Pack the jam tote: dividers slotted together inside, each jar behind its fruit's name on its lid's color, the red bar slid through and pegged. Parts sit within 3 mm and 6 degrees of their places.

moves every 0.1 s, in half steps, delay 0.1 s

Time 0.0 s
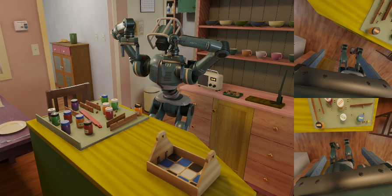C520 R470570640500600499417501555110e443536707 L537593591500600501416500555110e610553599

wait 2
R500502500 L500502500
Re496490502 Le502492498
Re494484502 Le504486496
Re492480502 Le504482494
Re490478502 Le504482494
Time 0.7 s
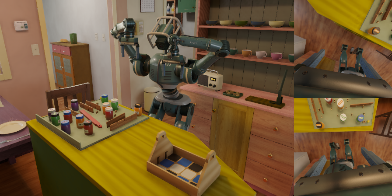C520 R470571640500600499417501555110e442533708 L537593591500600501416500555110e610551598

Re490474502 Le504478494
Re488472502 Le504476492
Re488470502 L500502498e504474492
Re488466502 Le504472492
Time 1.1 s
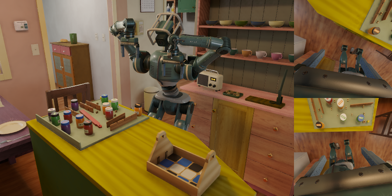C520 R470571640500600499416501555110e440529708 L537593591500600501416500555110e611547597

Re488466500 Le504472492
Re488466500 Le504472492
Re490466498 Le502472492
R500500502e490466498 Le502470492
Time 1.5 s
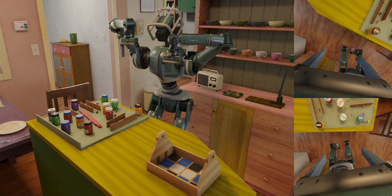C520 R470571640500600499417500555110e438520708 L537593591500600501416500555110e612540595

Re490466498 Le500470490
Re490464496 Le500470490
Re492464494 Le500468490
Re492464494 Le498468492
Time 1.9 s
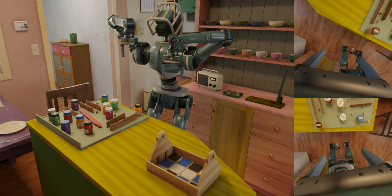C520 R470571640500600499417501555110e436515707 L537593591500600501416500555110e612535594

Re494468496 Le498472492
Re494474496 L500500500e498478494
R500498500e496482496 Le498482494
Re496484498 Le498486496
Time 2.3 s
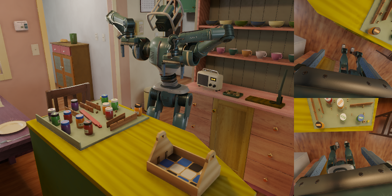C520 R470571640500600499417501555110e435508706 L537593591500600501416500555110e611529592

L500498500
R500498500
hold
hold
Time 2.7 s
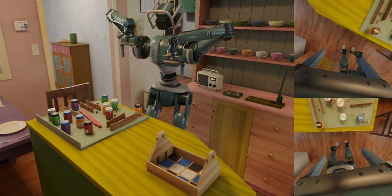C520 R470571640500600499417500555110e434506706 L537593591500600501416500555110e611528592

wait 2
B500501497
B501503489
B501506479
B502509469
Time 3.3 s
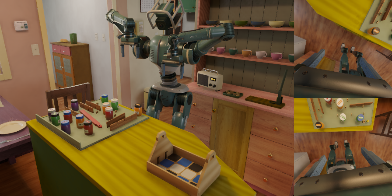C520 R469570641500600499418501557110e435506708 L536593591500600501418500557110e609528589

B503512461
B504515452
B504517445
B504519438
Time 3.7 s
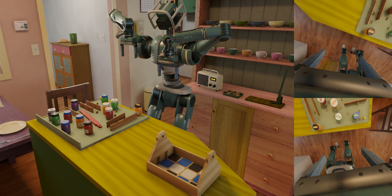C520 R467570646500600499425501566110e442506717 L527593588500600501425500566110e598527576

L500500500 B505521432
B506522426
B506523421
B506524418
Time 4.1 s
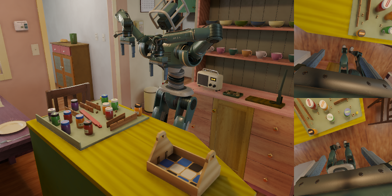C520 R464570654500600499440501580110e455506730 L511593586501600501440500580110e578528559

B506525416
B507526416
B507526414
B507525416
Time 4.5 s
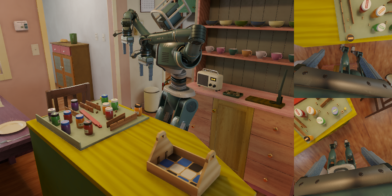C520 R464570665500600499461501592110e474506741 L493593587501600501461500592110e551527545

B506524419
B506523422
B506522426
B505521431
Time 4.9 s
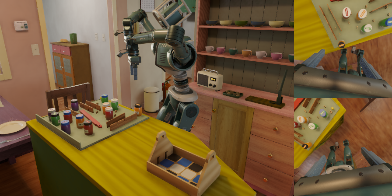C520 R465570675500600499481501598110e488506746 L478593592501600501481500598110e530527540

B505519437
B504517444
B503514453
B502512461
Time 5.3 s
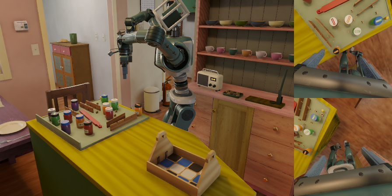C520 R468570682499600499500501600110e504506748 L465593599501600500499500600110e506527538

B502509471
B502506479
B501503488
hold
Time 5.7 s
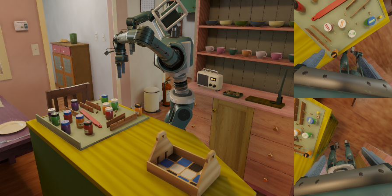C520 R470570686499600500510500600110e512506748 L459593604501600500509500600110e494528539

hold
hold
hold
hold
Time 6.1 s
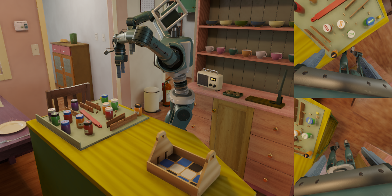C520 R471570687499600500510500600110e512506749 L459593604501600500510500600110e494528539

Le496512496
Le488532490
Le481546487
Le479550487
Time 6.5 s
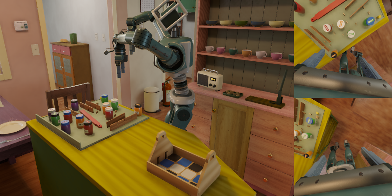C520 R471570687499600500510500600110e512506748 L459593604501600500510500600110e492533537

Le482548489
Le482548493
Le482550495
Le484546497
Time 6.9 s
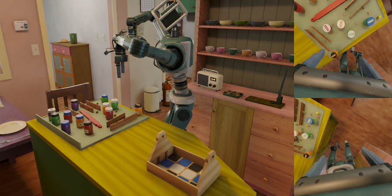C520 R471570687499600500510501600110e512506748 L459593604501600500510500600110e489540536

Le486544497
Le486542499
Le484548501
L502502498500498498500e484548505
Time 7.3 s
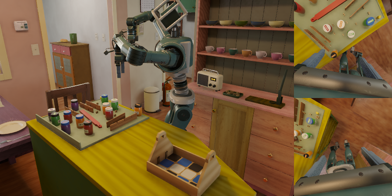C520 R471570687499600500510501600110e512506748 L459593604501600500510500599110e485552535

Le488536504
L500500500500500500500
hold
hold
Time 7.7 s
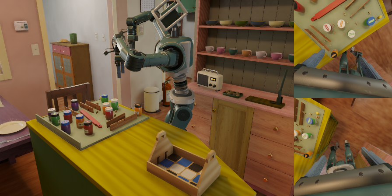C520 R471570687499600500510501600110e512506748 L459593604501600500510500600110e483557536

hold
R498502510 L502504492
R495504522e497520522 L503508478500498500500
R492508542e496536540 L504512460500490500500
R486512561e506540550 L508516444500482500460
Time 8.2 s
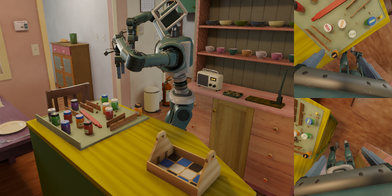C520 R470571689499600500510500600110e512507751 L459593602501600500509500600110e485558534

R481516581e518540555 L509520430500474500460
R478518597e520554563 L511524420500466500460
R476520605e521564567 L511528418498462500460
R476522605e524562559 L513534419498462500460
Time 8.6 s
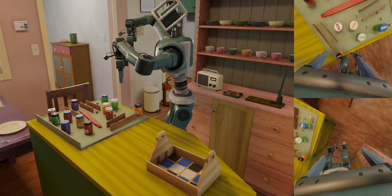C520 R466574705500600499510501600110e515517762 L461597588501600501491499600088e498560526

R474524605e528552547 L511540424498462500460
R476526601e527546537 L511548426500462500460
R479526587e523538529 L507556434500462500500
R483526571e515538525 L508566440498462500500
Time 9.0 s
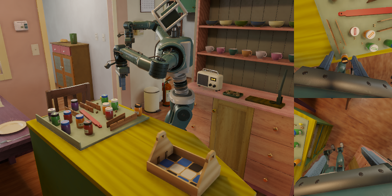C520 R461580729500600499510501599110e521531775 L464607571501600501461499592047e518564518

R488522545e507532518 L506572452498464500500
R493518524e502524512 L505576462500464500500
R498510510 L503580472500464500500
L501582480500464502500
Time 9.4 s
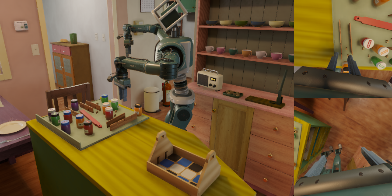C520 R459584737500600499510501599110e522536777 L465620562501600501441500581030e525564517

L502578490498470502500
L500570496498480500500
L500550500500490500500
L500530500
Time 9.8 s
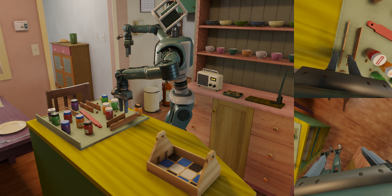C520 R459584738500600500510500599110e522536777 L465638560501600500424501565030e524565517

L500514500
hold
hold
hold
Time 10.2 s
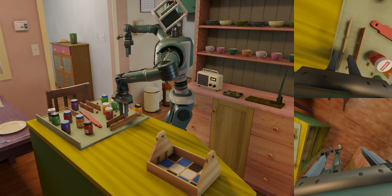C520 R459584737500600500510500599110e522536777 L465641560500600501424500565030e524565517

L500508500500500500496
L500520500
L500532502
L500536502502500500490
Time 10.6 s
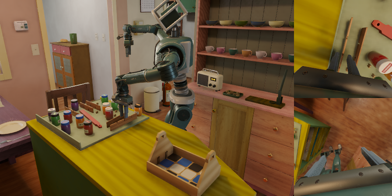C520 R459584737500600500510500599110e522536777 L465644560501600501424500565026e523566518

L500534500
L500526500
L500514500
hold
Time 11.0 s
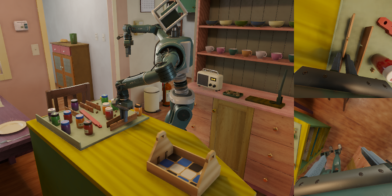C520 R459584737500600500510500599110e522536777 L465650560501600502424500565016e521567518

hold
L500500500500500500484
hold
hold
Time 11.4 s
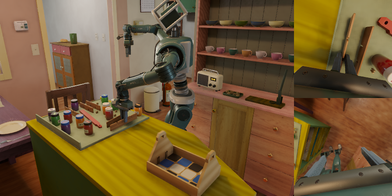C520 R459584737500600500510500599110e522536777 L465650560501600502424499565009e521567518

hold
hold
hold
L500488500
L500476500
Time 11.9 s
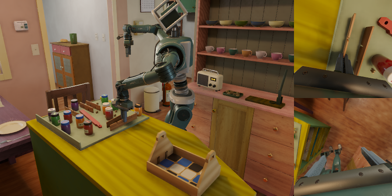C520 R459584737500600500510500599110e522536777 L465650560501600502424500565003e521567518

L502454498500498500500
L504434494500496500500
L509414482500492500500
L519408467500488500500
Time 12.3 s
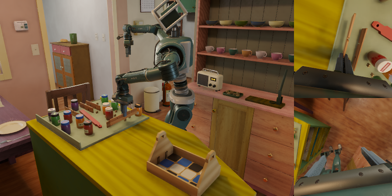C520 R459584737500600500510500599110e522536777 L466636558500600501422499562003e527564517

L534418445500482500500e578490495
L545436428500476498500
L555456414500474498500
L559472408498474498500
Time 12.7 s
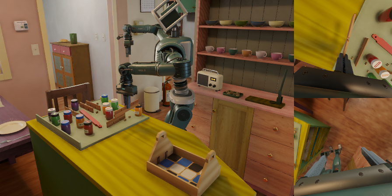C520 R459584737500600500510500599110e522536777 L473623547500600502414499552003e539563517

L560480406498476500500
L558482406500476500500e577498521
L560480404500474500500
L561480408500474498500
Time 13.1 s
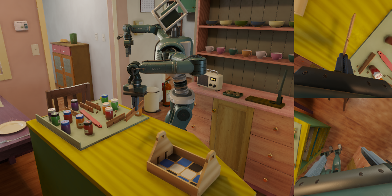C520 R459584737500600500510500599110e522536777 L486618525500600502406499533003e562561522

L563480410498476498500
L563478410498476500500
L565476409498474500500e539498521
L565476411500474500500e531502517
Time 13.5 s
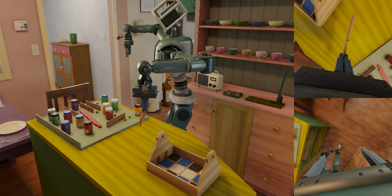C520 R459584737500600500510500599110e522536777 L500614506500600501401500515003e572559527

L563476414500476500500
L565476413500476500500
L569478413498474498500
R500500500 L569478415498474498500
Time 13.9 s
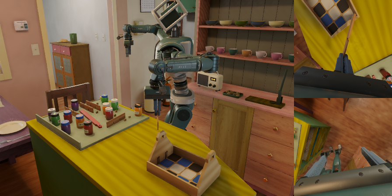C520 R459584737500600500510500600110e522536777 L511610490499600502400499500003e575559529

L569480415498476500500
L569482415500476500500
L569490417500474500500
L567504421500474500500
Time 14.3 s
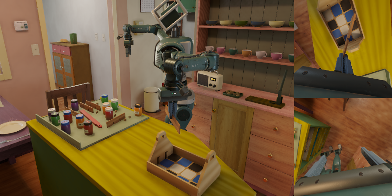C520 R459584737500600500510500599110e522536777 L528605470499600501402499479003e574557528

L559538430498476498500
L546572444498476498500
L527598463498478498500
L513606477498482500500
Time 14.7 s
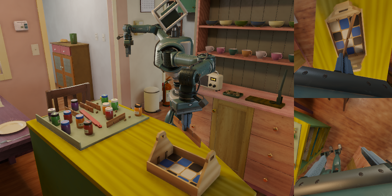C520 R459584737500600500510500600110e522536777 L537615458500600501407500464003e570559526

L506596490498488500500
L502578496500492500500
L500554500
L498532500
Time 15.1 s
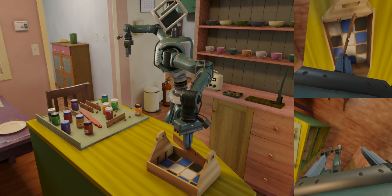C520 R459584737500600500510500599110e522536777 L538635456499600501410500457003e567568525

L500516500
hold
hold
hold
L500502500500496500500
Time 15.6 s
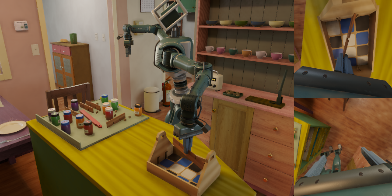C520 R459584737500600500510500599110e522536777 L538637456499600501410500457003e567569524

L500504500500492500500
L500506498500486500500
L500508498500478500500
L500510498500470500500
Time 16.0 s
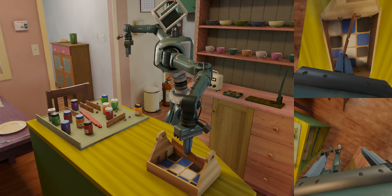C520 R459584737500600500510500599110e522536777 L538638456499600501415500448003e566570524

L500510498500466500500
L500508498500468500500
L500510498500472500500
L500516498500482500500
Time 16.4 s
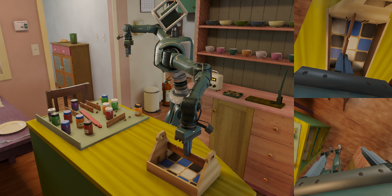C520 R459584737500600500510500600110e522536777 L538640456499600501429500430003e565570524

L500522498498490500500
L500526500
L500530500500498500500
L500532500
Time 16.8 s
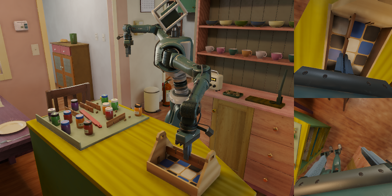C520 R459584737500600500510500600110e522536777 L538645456499600500432500427003e565572524

L500530500
L500524500
L500518500
hold
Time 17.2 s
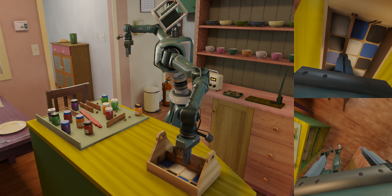C520 R459584737500600500510500599110e522536777 L538651456499600500432500426003e563575523

hold
L500502500500500500513
hold
hold
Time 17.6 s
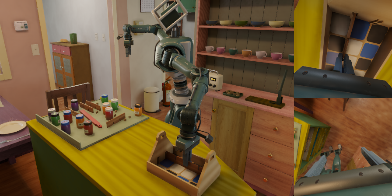C520 R459584737500600500510500599110e522536777 L538651456499600501432500426012e563576523

hold
hold
hold
hold
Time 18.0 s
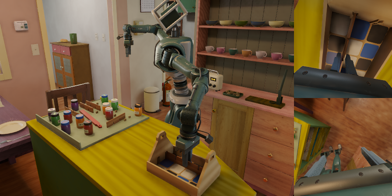C520 R459584737500600500510500599110e522536777 L538651456499600500432500426016e563576523

L500490500
L500476500
L500452500
L498430500500500500514
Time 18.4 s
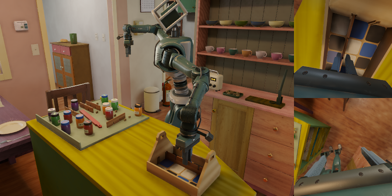C520 R459584737500600500510500599110e522536777 L538646456499600500432500426016e564573524

L492410504
L484398509
L467398517502500502500
L447410528
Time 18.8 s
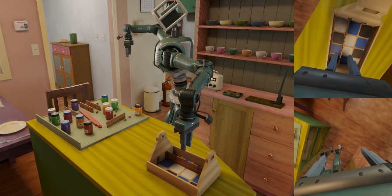C520 R459584737500600500510500599110e522536777 L535626457499600501432500426030e568564525

L425430539502500502500
L410452545502500502500e492492498
L400476548502500504500
L396494550504502504500
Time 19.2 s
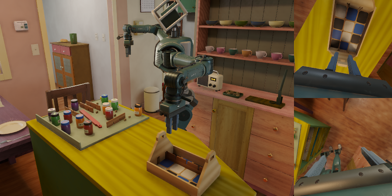C520 R459584737500600500510500599110e522536777 L520615465498600501432499427030e567561524

L398506552
L398510554502500504500
L400510554502500504500
L400510556
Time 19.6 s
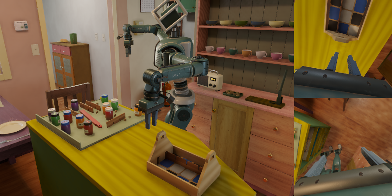C520 R459584737500600500510500600110e522536777 L497616477495600504432499427030e559562521

L400512558502500502500
L400514560504500504500
L404512562
L406512564502502504500
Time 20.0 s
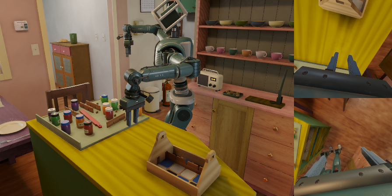C520 R459584737500600500510500600110e522536777 L479619488494600506432500427030e551562519

L406512566502500504500
L409514568502500504500
L409514572
L411514571502500502500
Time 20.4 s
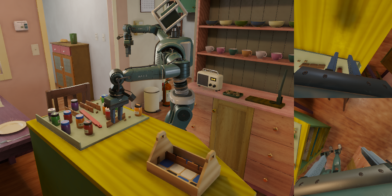C520 R459584737500600500510500600110e522536777 L459621502492599507431500427030e538563517

L413512573504500504500
L415512575
L415514577502502504500
L417514579502502504500e424506513
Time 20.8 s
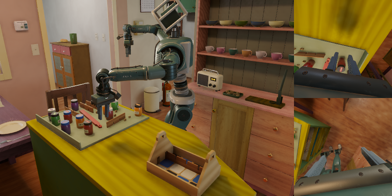C520 R459584737500600500510500599110e522536777 L439624520490599509431500428030e519565518

L419512581502500504500e425502517
L421512583502500504500e425502523
L423512585e425506529
L425512587502500502500e427504533
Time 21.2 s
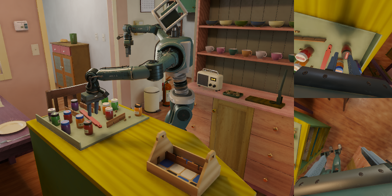C520 R459584737500600500510500599110e522536777 L422627537488599511431500428030e503566523

L427512589504500502500e427506539
L429510591504500504500
L433512591
L431510593502500504500
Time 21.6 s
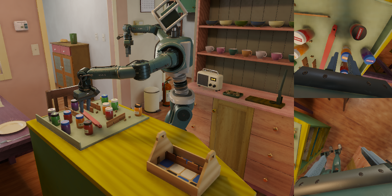C520 R459584737500600500510500599110e522536777 L408629555487598512431500428030e488568532

L432512595
L435514593502500504500
L437520592
L439524588502502502500
